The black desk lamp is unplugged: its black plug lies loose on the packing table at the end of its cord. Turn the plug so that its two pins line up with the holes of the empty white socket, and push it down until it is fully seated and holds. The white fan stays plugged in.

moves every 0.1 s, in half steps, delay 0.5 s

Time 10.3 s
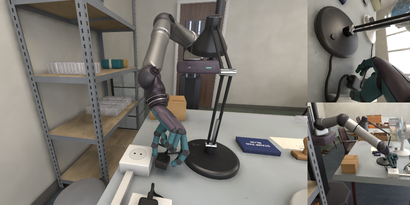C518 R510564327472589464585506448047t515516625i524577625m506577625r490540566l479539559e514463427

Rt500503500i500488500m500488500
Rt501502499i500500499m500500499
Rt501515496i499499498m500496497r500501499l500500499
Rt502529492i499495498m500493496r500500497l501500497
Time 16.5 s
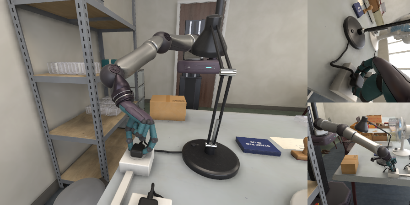C518 R490562334488590459597502475029t513526624i523569625m504570625r489543556l478542551e510482429

R503502505
R502494503
R502490503
hold
hold
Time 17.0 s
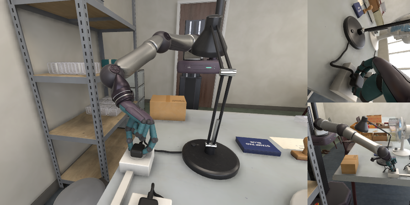C518 R490562334487590459597502475029t513525624i524569625m504570625r489543556l478542551e510481429

hold
Rt504541482i496479493m500480492
R501496506t501515496i498493498m500493498
Rt500499500i500501500m500501500
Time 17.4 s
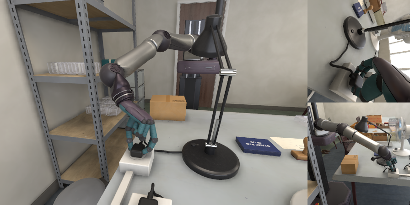C518 R490562334487591460597503476029t515525624i525569625m505570625r489543556l478542551e510480429

R502498503t500497500i501503500m500503500
R502498503t500495500i501504500m500504500
Rt501483500i500516500m500516500r500499502l501498503
Rt500484500i499517500m501517500r500498506l500499503
R504498502t500489500i499510500m501509500r500499504l500499504
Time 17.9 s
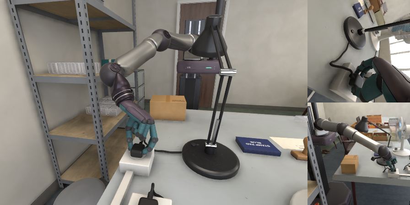C518 R490562334487591460597504476031t515524624i524570625m505571625r489543556l478542551e510479429

R502496503t500497500i499501500r500499503l500499502
R502492503i499498500m500497500r500500502l501498504
R501486502t500501500
R501476502m500499500r500500502l501499504
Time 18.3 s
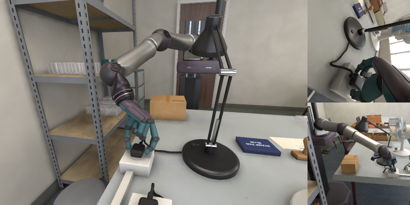C518 R490561334487591460597504476052t515514625i525581626m505582626r490542557l478541552e510479429

R502462503r500500502l501500502
R503450505r500500502
R505436511r500500502
R506428517
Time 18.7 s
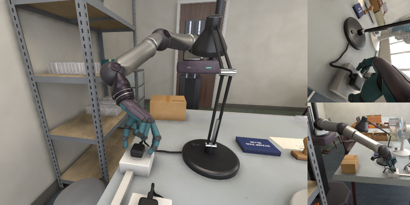C518 R491561334487591460597504476064t515507624i524586625m506586625r490541562l478539557e510479429

R507428519
R507436519
R508450516
R506464513
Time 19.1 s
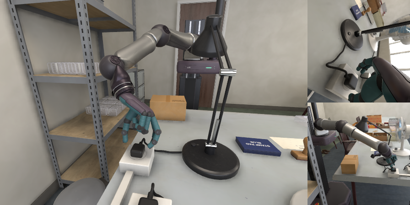C518 R491555334487591460597504476063t515508624i524586625m506585625r490541564l479539559e509474430

R505478508
hold
hold
hold
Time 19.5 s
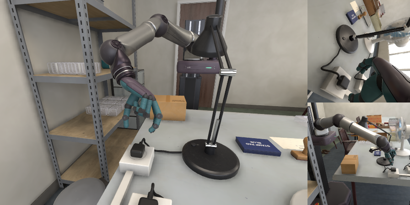C518 R491544337486591460597504476063t515508624i524586625m506585625r490541565l479539559e507463434

hold
hold
hold
hold
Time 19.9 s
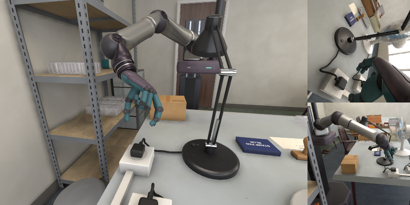C518 R492541338487591460597504476063t515508624i524586625m506585625r490541565l479539559e507458435

hold
hold
hold
hold
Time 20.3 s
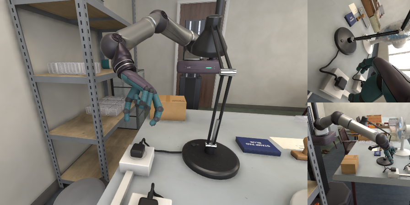C518 R492541338487591460597504476063t515508624i524586625m506585625r490541565l479539559e507458435

hold
R501498502
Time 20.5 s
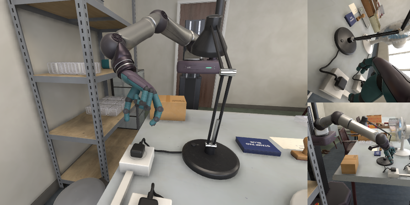C518 R492541338487591460597504476063t515508624i524586625m506585625r490541565l479539559e507458435

done
